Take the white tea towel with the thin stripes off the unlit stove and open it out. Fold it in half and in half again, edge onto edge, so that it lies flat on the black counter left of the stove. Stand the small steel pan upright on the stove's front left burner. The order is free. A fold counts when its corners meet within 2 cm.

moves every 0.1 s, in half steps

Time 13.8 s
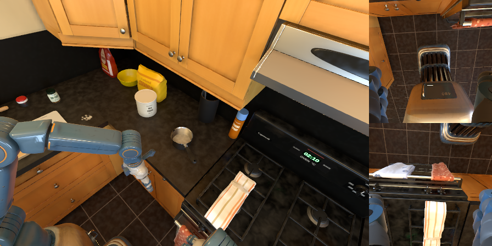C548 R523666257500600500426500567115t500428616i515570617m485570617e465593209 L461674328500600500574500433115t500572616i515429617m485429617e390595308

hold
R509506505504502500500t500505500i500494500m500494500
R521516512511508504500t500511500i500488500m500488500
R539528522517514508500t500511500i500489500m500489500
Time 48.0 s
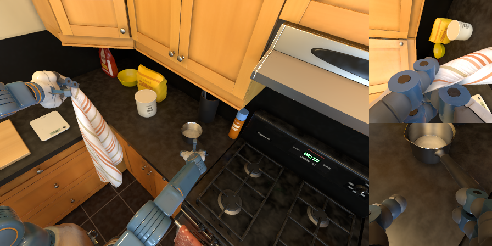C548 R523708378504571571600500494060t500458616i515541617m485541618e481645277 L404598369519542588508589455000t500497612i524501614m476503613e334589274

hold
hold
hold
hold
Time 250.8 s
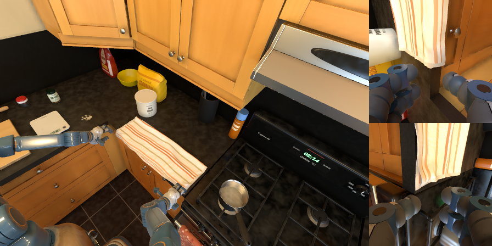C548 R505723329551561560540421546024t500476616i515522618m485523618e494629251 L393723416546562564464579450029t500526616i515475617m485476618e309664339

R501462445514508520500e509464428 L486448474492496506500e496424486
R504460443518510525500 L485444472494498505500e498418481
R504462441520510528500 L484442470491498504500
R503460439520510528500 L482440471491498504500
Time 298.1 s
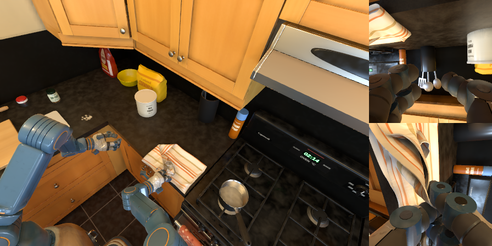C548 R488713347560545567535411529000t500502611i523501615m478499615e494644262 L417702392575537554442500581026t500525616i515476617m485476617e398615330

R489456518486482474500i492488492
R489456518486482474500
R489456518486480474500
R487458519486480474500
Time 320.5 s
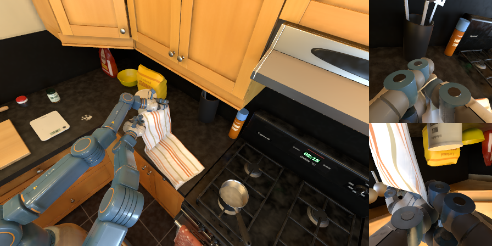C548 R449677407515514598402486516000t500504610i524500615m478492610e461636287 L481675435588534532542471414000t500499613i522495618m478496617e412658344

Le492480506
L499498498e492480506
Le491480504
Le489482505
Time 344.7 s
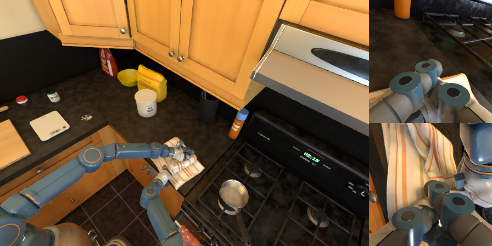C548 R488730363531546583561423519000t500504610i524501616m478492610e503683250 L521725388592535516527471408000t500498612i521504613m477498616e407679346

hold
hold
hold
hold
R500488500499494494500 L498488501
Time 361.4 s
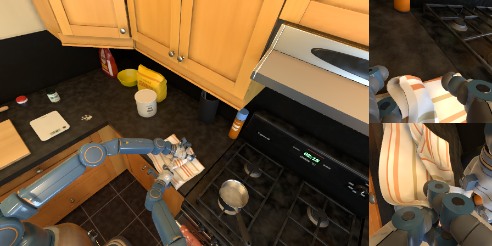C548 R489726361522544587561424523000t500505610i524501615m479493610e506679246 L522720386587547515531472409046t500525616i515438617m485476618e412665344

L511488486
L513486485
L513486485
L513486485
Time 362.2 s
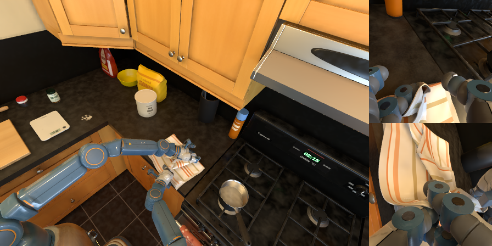C548 R489726361522544587561424523000t500505610i524501615m479493610e506679246 L528715380587547515531472409046t500525616i515438617m485476618e416660341

hold
L499498498
L499498498
hold
hold
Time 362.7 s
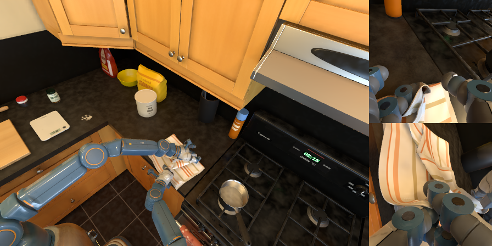C548 R489726361522544587561424523000t500505610i524501615m479493610e506679246 L528715380587547515531472409046t500525616i515438617m485476618e416660341

L504502494
L511506486
L515508484
L513508485
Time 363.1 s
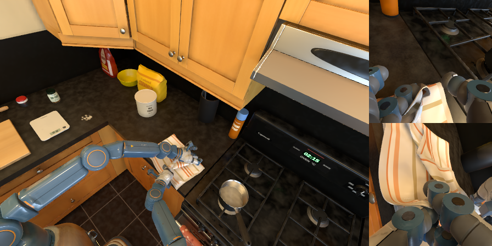C548 R489726361522544587561424523000t500505610i524501615m479493610e506679246 L530716377587547515531472409046t500525616i515438617m485476618e418661339

L513508485
L513508485
L512508483
L513508485
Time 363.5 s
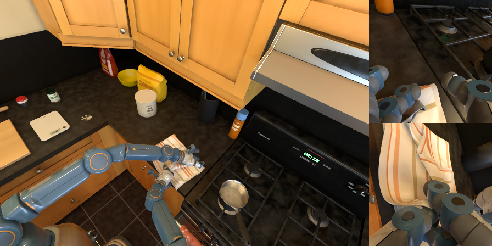C548 R489726361522544587561424523000t500505610i524501615m479493610e506679246 L533718374587547515531472409046t500525616i515438617m485476618e420663337

L508504490
hold
hold
L498498501
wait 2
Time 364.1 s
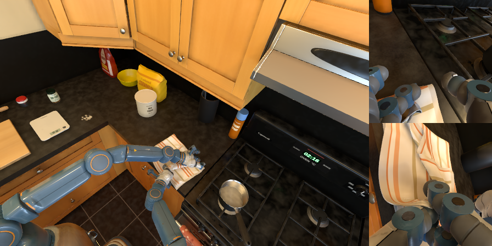C548 R489726361522544587561424523000t500505610i524501615m479493610e506679246 L534719373587547515531472409046t500525616i515438617m485476618e421664336

R501498497502508504500e498516496
R502496495504516509500
R503496492507522515500
R502494490508526518500
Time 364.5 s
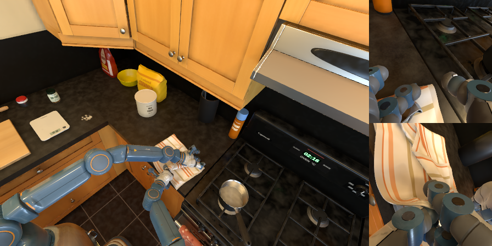C548 R490726360528543586568428514000t500505610i524501615m479493610e505683245 L534719373587547515531472409046t500525616i515438617m485476618e421664336

R504494489507528521500
R504494489507528521500
R503496488508528518500e488534503
R505496487508530518500e487538501
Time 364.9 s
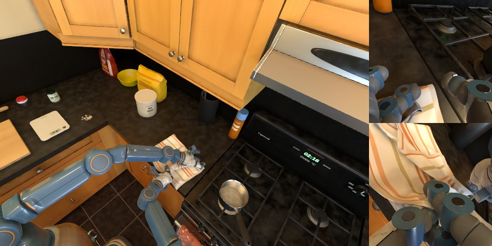C548 R491725358539543581579439495000t500505610i524501615m479493610e503690245 L534719373587547515531472409046t500525616i515438617m485476618e421664336

R505496487511530519500
R505496487513528518500
R507498486512528516500
R507498486512530516500
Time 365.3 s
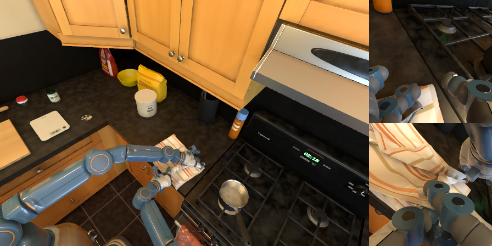C548 R492724355550543575583452472000t500505610i524501615m479493610e501697246 L534719373587547515531472409046t500525616i515438617m485476618e421664336

R507500486512528516500
R506500489511526515500
R505500491508520512500e494502511
R501498493506514508500e501488511
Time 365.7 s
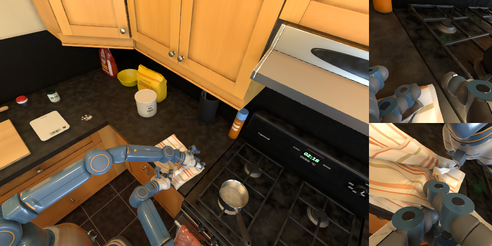C548 R494724353559544568581464453000t500505610i524501615m479493610e498701248 L534719373587547515531472409046t500525616i515438617m485476618e421664336

R500498496
hold
hold
hold
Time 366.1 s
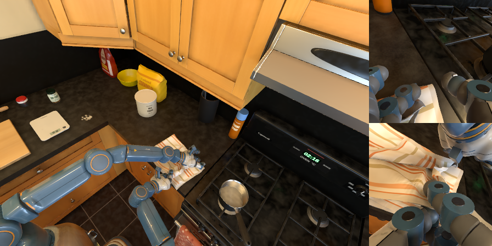C548 R494724352560544566580466450000t500505610i524501615m479493610e498700248 L534719373587547515531472409046t500525616i515438617m485476618e421664336

R504506498503504503500e500500500
R509512496504508505500e500500500
R509512496505508506500e501496502
R506510495505508506500e503494501
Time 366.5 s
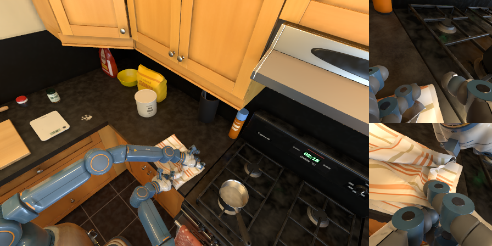C548 R495727352562544565578471445000t500505610i524501615m479493610e498700248 L534719374587547515531472409046t500525616i515438617m485476618e421664336

R503506497
hold
hold
Rt500493503i491506504m506510507
Rm506506504
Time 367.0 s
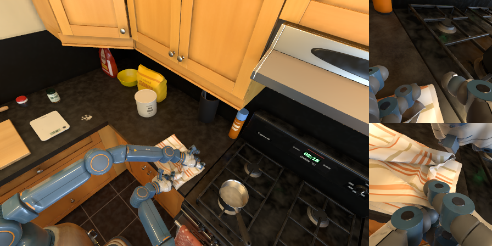C548 R496727351563544564578472443000t500503610i524501616m479494611e498699249 L534719373587547515531472409046t500525616i515438617m485476618e421664336

Rm506506504
Rt500493502i492506503m506506504
Rt500493502i493506503m506506504
Rt500493502i493506503
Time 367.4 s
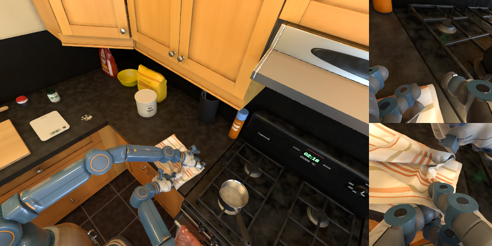C548 R496727351563544564578472443000t500499611i520507619m479494611e498699249 L534719373587547515531472409046t500525616i515438617m485476618e421664336

Rt500493501i494506502
Rt500493501i496506502m505506503
Rt500493500i498507502m505506503
Rt500491502i499507502m505506503
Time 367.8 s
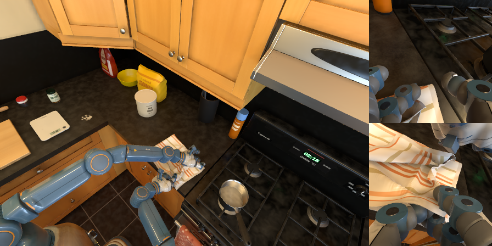C548 R496727351563544564578472443000t500492611i515514621m482499613e498699249 L534719373587547515531472409046t500525616i515438617m485476618e421664336

Rt500489503i500507501m504506502
Rt500488504i500507501m503506502
Rt500488504i500507501m501506502
Ri500507501m500506502
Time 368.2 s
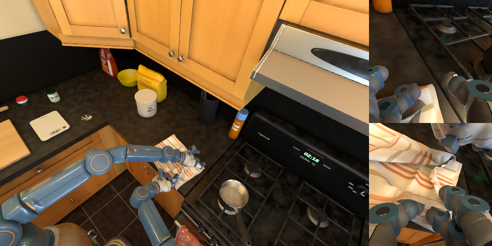C548 R496727351563544564578472443011t500479615i515521622m485505616e498699249 L534719373587547515531472409046t500525616i515438617m485476618e421664336

Ri500507500m500507501
Ri500507500m500507501
Ri500507500m500507501
Ri500507500m500507501
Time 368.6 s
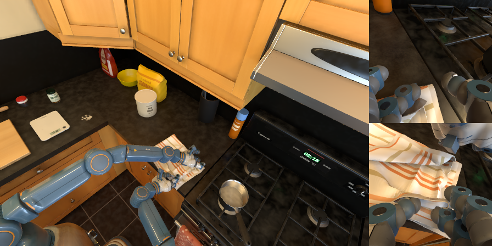C548 R496727351563544564578472443020t500476616i515527622m485511616e498699249 L534719373587547515531472409046t500525616i515438617m485476618e421664336

Ri500507500m500507501
Ri500507499m500507500
Ri500507499m500507501
Ri500507499m500506501
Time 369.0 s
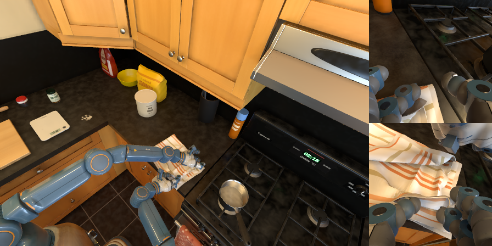C548 R496727351563544564578472443028t500476616i515535621m485519617e498699249 L534719373587547515531472409046t500525616i515438617m485476618e421664336

Ri500506499
Ri500506498
Ri500506498
Ri500504498
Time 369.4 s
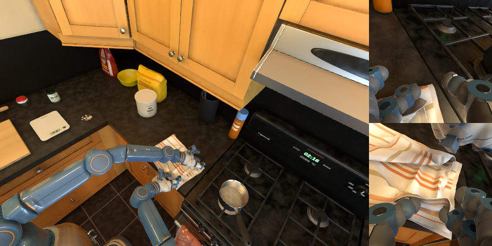C548 R496727351563544564578472443032t500476616i515540620m485522618e498699249 L534719373587547515531472409046t500525616i515438617m485476618e421664336

Ri500501498
Ri500499498
R504500494503502501500 L503492501497500499500t500509500i500527501m500491500
R510500482503502503500 L507476506488496499500
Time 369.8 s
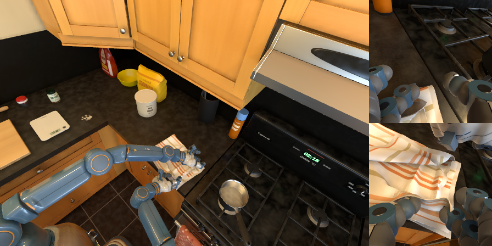C548 R496727351563544564577473443033t500476616i515540618m485522618e499700248 L534718374587547514531470410045t500529616i515449619m485473618e422664336

R513502472504504505500 L508462507481490498500i500524499
R511500471506504504500 L501458513476486496500
R507500477503502503500 L492466517473484495500
R504502485502502504500 L486472517472482496500
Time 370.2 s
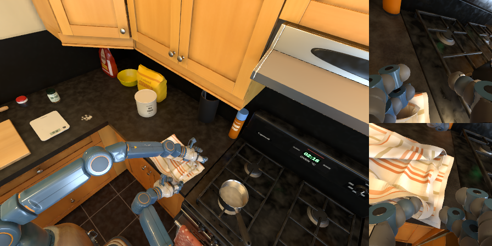C548 R499728345563544564577477440033t500476616i515540617m485522618e500701242 L534710377587547515539453421045t500534616i515466618m485467618e423659334

R505502487503502503500 L485478516469480495500
R504500485 L485480516469480495500
L489486509479488497500
L495494503
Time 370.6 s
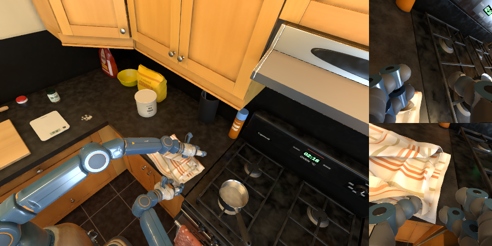C548 R499728343563544564577479439033t500476616i515540617m485522618e501701239 L532706380587547516546438436045t500534616i515466618m485467618e421654335

hold
R499500498 L500500500500500500500
hold
hold
Rt500498500i500498500m500502500 L498498501
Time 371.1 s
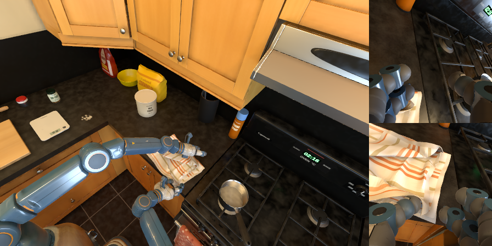C548 R499728343563544564577479439033t500476616i515540617m485522618e501701239 L532706380587547516546438436045t500534616i515467618m485467618e421654335

R504500494501502502500t500490500i500492500m500510500 L493494508493496499500
R510502489503504501500t500487500i500496500m500513500 L486488513483490497500
R515502484503504503500 L481484520476484496500
R516502482504506505500 L474480525472482493500
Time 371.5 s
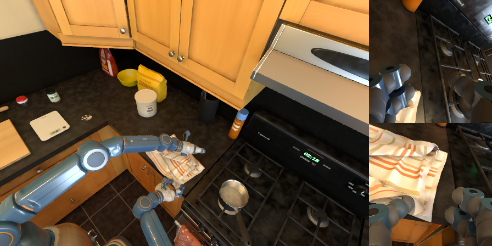C548 R501729341564544564576481437046t500466616i515536617m485532618e502702237 L529704383586547517548430447045t500534616i515467618m485467618e420652336

R515502480504506505500 L471480527470482492500
R514502478503506503500 L468480530468480493500
R511502482502504504500 L471486524469480495500
R507500486501502502500 L475488518469482495500
